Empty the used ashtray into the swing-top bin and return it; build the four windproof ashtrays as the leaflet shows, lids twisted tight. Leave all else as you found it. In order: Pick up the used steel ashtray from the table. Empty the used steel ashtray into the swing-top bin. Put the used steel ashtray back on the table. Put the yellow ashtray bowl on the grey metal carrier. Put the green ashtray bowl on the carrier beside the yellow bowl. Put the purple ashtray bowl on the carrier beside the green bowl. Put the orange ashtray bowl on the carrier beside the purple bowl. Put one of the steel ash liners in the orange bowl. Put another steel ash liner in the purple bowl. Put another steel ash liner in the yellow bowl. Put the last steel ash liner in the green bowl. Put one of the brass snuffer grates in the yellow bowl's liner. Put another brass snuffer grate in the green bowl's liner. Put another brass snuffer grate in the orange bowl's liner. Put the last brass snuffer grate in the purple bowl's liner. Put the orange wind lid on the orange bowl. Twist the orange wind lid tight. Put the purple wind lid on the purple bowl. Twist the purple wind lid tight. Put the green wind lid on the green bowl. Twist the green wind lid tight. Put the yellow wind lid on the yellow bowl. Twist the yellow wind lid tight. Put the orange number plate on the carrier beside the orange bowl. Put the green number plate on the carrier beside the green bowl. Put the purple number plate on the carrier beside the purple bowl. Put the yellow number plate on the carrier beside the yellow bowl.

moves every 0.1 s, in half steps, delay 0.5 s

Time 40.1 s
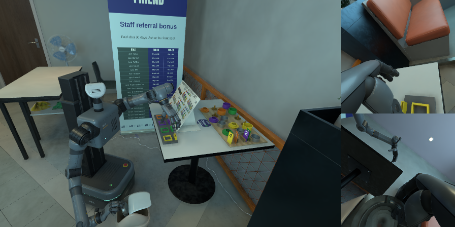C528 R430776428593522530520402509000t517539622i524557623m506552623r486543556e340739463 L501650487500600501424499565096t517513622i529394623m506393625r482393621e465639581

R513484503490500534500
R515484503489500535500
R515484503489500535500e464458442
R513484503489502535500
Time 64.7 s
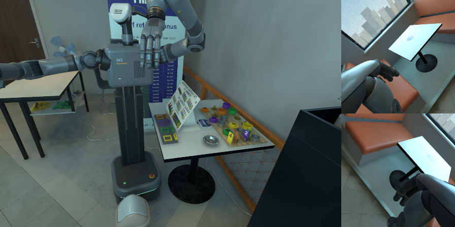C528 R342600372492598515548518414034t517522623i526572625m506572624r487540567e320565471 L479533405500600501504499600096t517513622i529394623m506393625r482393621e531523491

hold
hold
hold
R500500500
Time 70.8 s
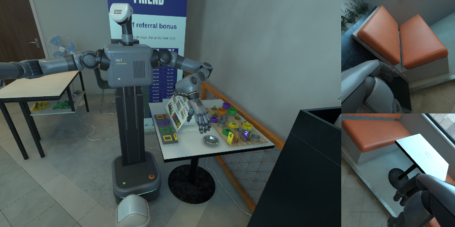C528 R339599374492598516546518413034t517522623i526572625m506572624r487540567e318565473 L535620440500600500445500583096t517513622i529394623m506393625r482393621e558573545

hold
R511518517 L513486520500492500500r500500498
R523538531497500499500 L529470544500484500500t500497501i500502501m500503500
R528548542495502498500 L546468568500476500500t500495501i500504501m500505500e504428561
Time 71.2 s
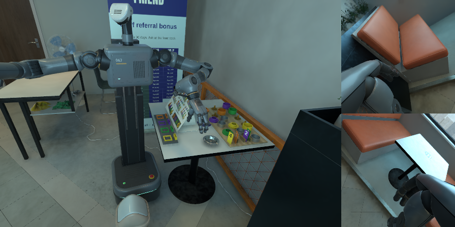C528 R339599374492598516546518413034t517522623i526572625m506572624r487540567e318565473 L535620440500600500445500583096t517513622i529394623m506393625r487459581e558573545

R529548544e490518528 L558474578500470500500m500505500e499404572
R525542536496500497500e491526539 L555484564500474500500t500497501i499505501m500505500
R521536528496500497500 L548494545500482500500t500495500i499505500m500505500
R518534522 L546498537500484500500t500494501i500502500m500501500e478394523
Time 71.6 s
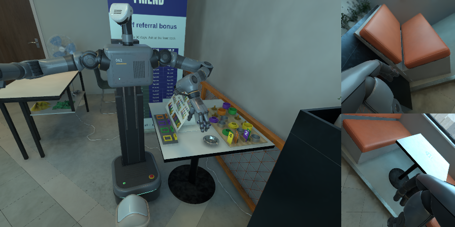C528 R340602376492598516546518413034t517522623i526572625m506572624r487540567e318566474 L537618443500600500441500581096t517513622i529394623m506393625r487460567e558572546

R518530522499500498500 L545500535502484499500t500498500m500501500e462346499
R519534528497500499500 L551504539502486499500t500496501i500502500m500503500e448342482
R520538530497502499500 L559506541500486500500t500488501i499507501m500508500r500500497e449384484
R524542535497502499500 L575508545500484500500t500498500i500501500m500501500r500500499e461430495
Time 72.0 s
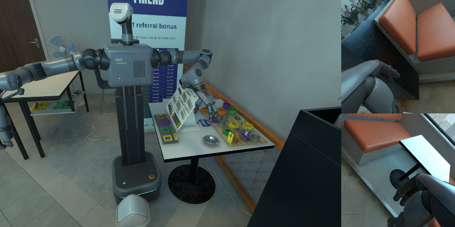C528 R346612384494599512546514412034t517522623i526572625m506572624r487540567e315571483 L548613457500600499427500569092t517508623i528400625m506399625r487460567e558554560

R530548541496500497500 L584520549500484500500t500503499i500499500m500499500r500500501
R534552543496500497500 L592526552500486500500r500500502
R532554544496502497500 L592530552500486500500
R530554545 L588536554500488500500
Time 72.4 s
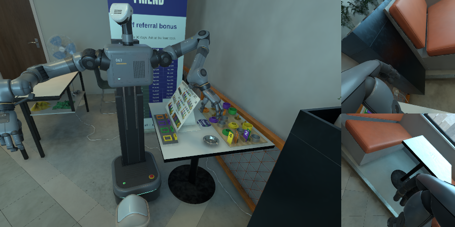C528 R350619390494599511545512412034t517522623i526572625m506572624r487540567e314576489 L559614465500600500420500560084t517503624i528403625m506402625r487460567e551526561

R530554545496500497500 L585538553500490500500
R531554543495500498500 L585540553502490499500
R532554544 L584542554502490499500
R532554544497502499500 L584542554499490498500
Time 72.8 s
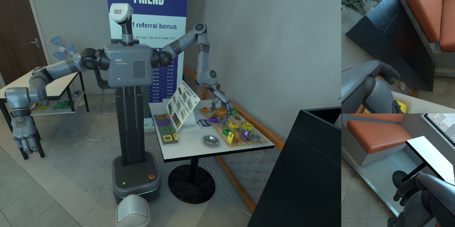C528 R356628397496600508545509411034t517522623i526572625m506572624r487540567e314581498 L575617474500600500414500552082t517502624i528403625m506403625r487460567e545515561

R532554544496502497500 L583542556499492498500
R530556545496500497500 L581544557500492500500
R530554545496500497500 L578544556500490500500
R528550542496502497500 L578544556499490498500
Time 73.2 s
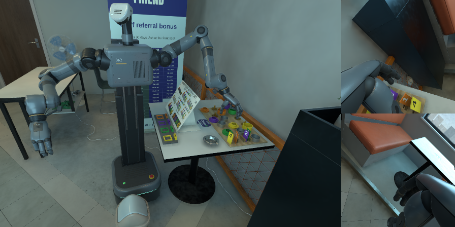C528 R363641408497600505544505410034t517522623i526572625m506572624r487540567e315587507 L596626487500600500410499544083t517503623i528403625m506403625r487460567e547519562

R524542535 L579546558499492498500
R517530525497500499500 L579548558500492500500
R508514512 L577548557500490500500
L575548558501490497500
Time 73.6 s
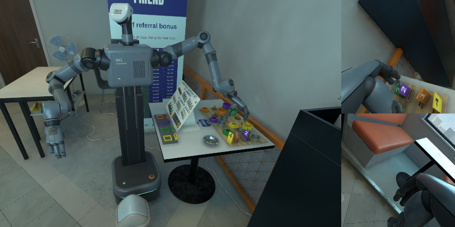C528 R370651416499600503543503410034t517522623i526572625m506572624r487540567e319593516 L612635498500600500408499539083t517503623i528403625m506403625r487460567e551527564

L575548558501492497500
L572552557500492500500
L569556557500490500500
L559552546501492497500e502584474
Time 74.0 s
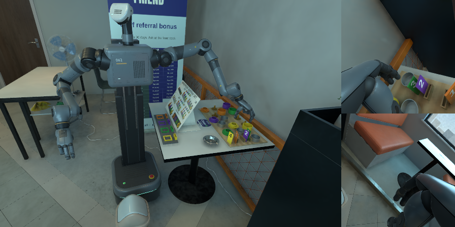C528 R375660424500600500542500409034t517522623i526572625m506572624r487540567e323598523 L631646512499600500405499532083t517503623i528403625m506403625r487460567e554539566

L543546532501494497500
L524532521
L510512506
hold
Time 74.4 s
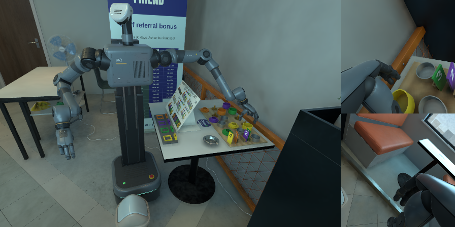C528 R375660424500600500542500409034t517522623i526572625m506572624r487540567e323598524 L646657525499600500403499525083t517503623i528403625m506403625r487460567e557555565

hold
hold
hold
Le497510508
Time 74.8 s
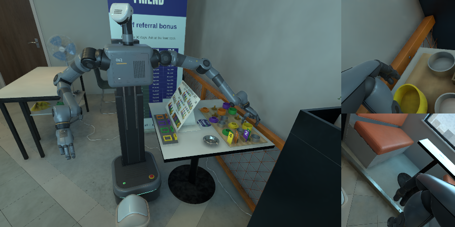C528 R375660424500600500542500409034t517522623i526572625m506572624r487540567e323598524 L654666532500600500402500522083t517503623i528403625m506403625r487460567e557570559

Le494518514
Le492520515
Le491520514
Le491528514
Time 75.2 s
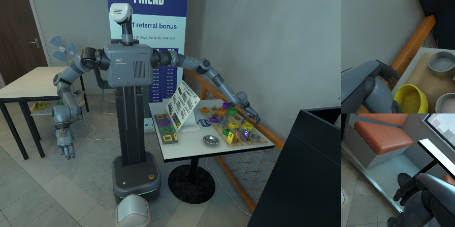C528 R375660424500600500542500409034t517522623i526572625m506572624r487540567e323598524 L654666532500600500402500522083t517503623i528403625m506403625r487460567e557570559

Le490526512
Le491526509
Le490526507
Le488528504
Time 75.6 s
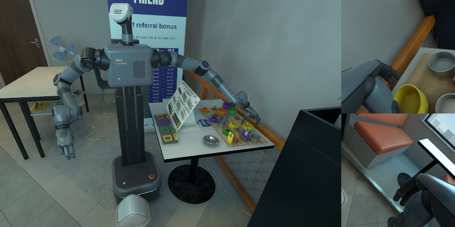C528 R375660424500600500542500409034t517522623i526572625m506572624r487540567e323598524 L654666531500600500402500522083t517503623i528403625m506403625r487460567e556573561

Le491526500
hold
hold
L500500500
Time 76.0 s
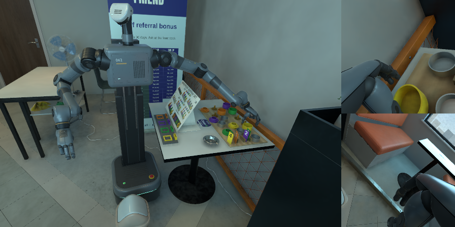C528 R375660424500600500542500409034t517522623i526572625m506572624r487540567e323598524 L654666531500600500402500522083t517503623i528403625m506403625r487460567e554579563

hold
hold
L492510497
L484520495
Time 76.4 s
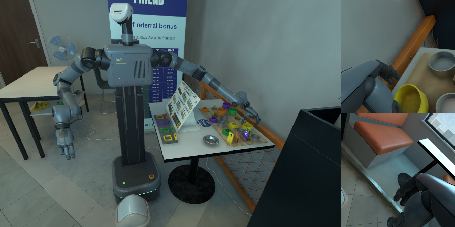C528 R375660424500600500542500409034t517522623i526572625m506572624r487540567e323598524 L654666532500600500402500522083t517503623i528403625m506403625r487460567e552583564

L487524496
L495522498t500497500i500502500m500503500
L499516498t500494500i500504500m500505500
L500512500m500505500
L500504500t500495500i500504500m500505500
Lt500495500i500504500m500505500
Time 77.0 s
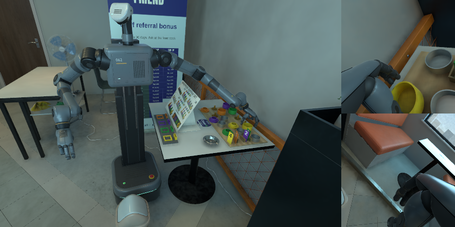C528 R375660424500600500542500409034t517522623i526572625m506572624r487540567e323598524 L652669531500600500402500522083t517503623i528403625m506403625r487460567e551584565

Lt500495500m500505500
Lt500495500i500504500m500505500
Lt499500500i500504500m500500501
Lt499499500i500499500m500501500
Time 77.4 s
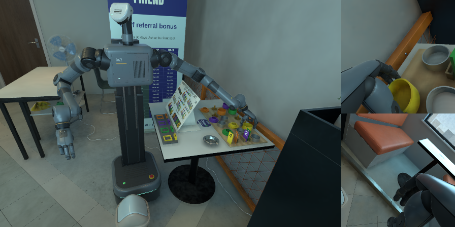C528 R375660424500600500542500409034t517522623i526572625m506572624r487540567e323598524 L652672531500600500402500522074t517498624i528407625m506408624r487460567e551587563

Lt500491500i500502500m500504499r500500499
Lt501482499i500505500m500508498r500500497
L500494500t502476498i499510500m500511498
L498466496498502501500m500511499r500500497
L495434489t501477498i499511500m500513499r500500497
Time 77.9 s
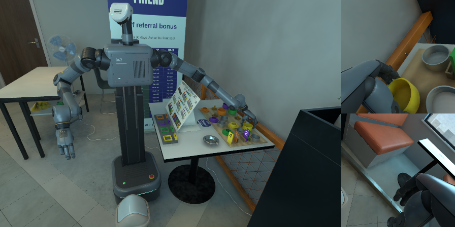C528 R375660424500600500542500409034t517522623i526572625m506572624r487540567e323598524 L652672531500600500402500522067t517495623i527411625m506412625r487460567e551587563

L485412476500504500500r500500497
L477404460500508500500r500500497
L468406447501514502500
L462412439501518502500t502477498r500500497
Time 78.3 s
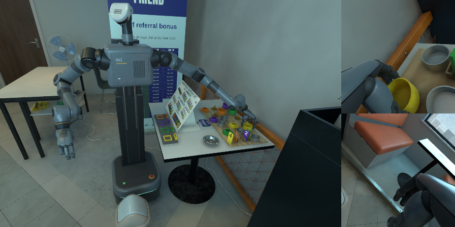C528 R375660424500600500542500409034t517522623i526572625m506572624r487540567e323598524 L652672531500600500402500522065t517493623i527411625m506412624r487459565e551586563

L456420435500520500500
L449426432500524500500e503430510
L441434429500528500500i499511500r500499498
L435442430498532501500
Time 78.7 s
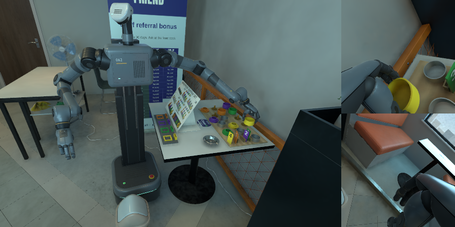C528 R375660424500600500542500409034t517522623i526572625m506572624r487540567e323598524 L649655526500600499403501525064t516492623i527412625m506412625r487459561e552574573

L428452434499536503500
L424460440501538502500t503477498r500498499
L421470446500538500500
L418482454498538501500
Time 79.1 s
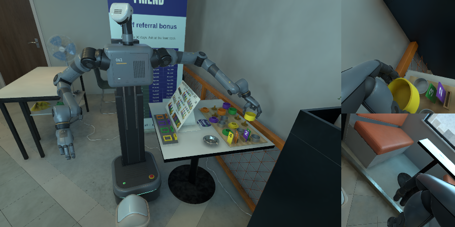C528 R375660424500600500542500409034t517522623i526572625m506572624r487540567e323598524 L640637512500600500408500539064t517492623i527412625m506412625r487459558e552559577

L413494461498538501500e489500519
L407502467500536500500e488518524
L399512473500536500500e485534528
L395520480498534501500
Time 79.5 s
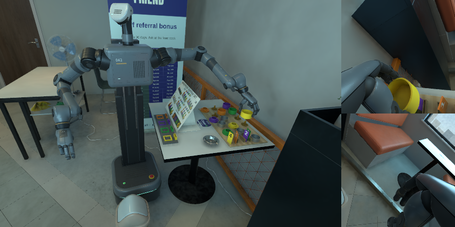C528 R375660424500600500542500409034t517522623i526572625m506572624r487540567e323598524 L625627498500600500421500562064t517492624i527412625m506412625r487458557e551552580

L395528489499530503500
L393532494501526502500e480534526
L394536498501520502500e476542528
L395536502500516500500
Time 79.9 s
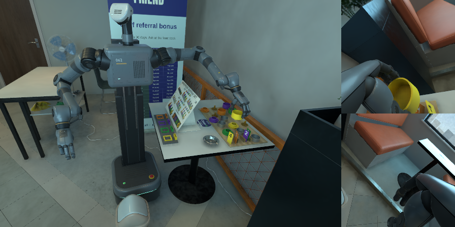C528 R375660424500600500542500409034t517522623i526572625m506572624r487540567e323598524 L605625489500600500441500581064t518493624i527412625m506412625r486457556e548554585

L397538505500512500500
L395540506498508501500
L396542508
L397542510501500502500
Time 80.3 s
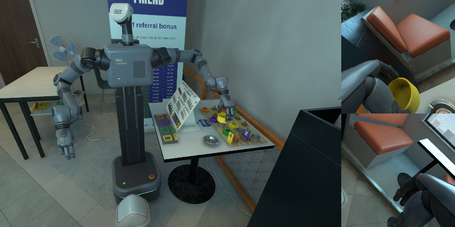C528 R375660424500600500542500409034t517522623i526572625m506572624r487540567e323598524 L582631486500600500462500592064t518493624i527412625m506413625r486457556e544561591

L398540512501496502500
L397540510501492502500e459552517
L397540510500488500500t501477498e452558511
L397540510500486500500
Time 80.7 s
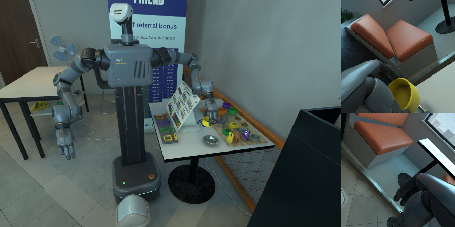C528 R375660424500600500542500409034t517522623i526572625m506572624r487540567e323598524 L563638487500600500470500595064t518493624i527412625m506413625r486457556e539569596

L397542510500482500500
L396542508500480500500
L400544506501476502500
L408546504501474502500
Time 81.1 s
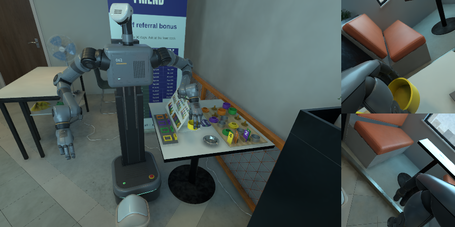C528 R375660424500600500542500409034t517522623i526572625m506572624r487540567e323598524 L537648489499600500468500595064t518493624i527412625m506413625r486457556e530581600

L429546502500478500500
L455542500500486500500
L479526499
L496508500500498500500e499504498
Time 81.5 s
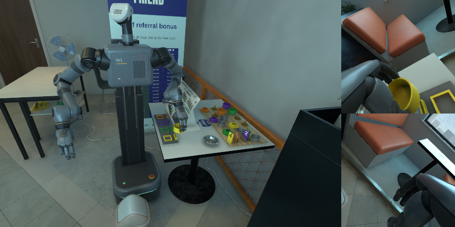C528 R375660424500600500542500409034t517522623i526572625m506572624r487540567e323598524 L517656491500600500457500590064t517493624i527412625m506412625r486457556e513596602

Le504500500
R500500500
L502502499
L505512497502500499500
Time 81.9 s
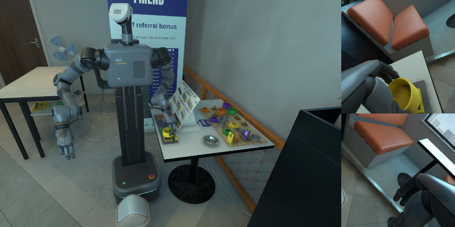C528 R375660424500600500542500409034t517522623i526572625m506572624r487540567e323598524 L500665492500600500442500581064t517493624i527412625m506412625r486457556e496606600

L510522497504500498500
L508518498
L504512500
hold
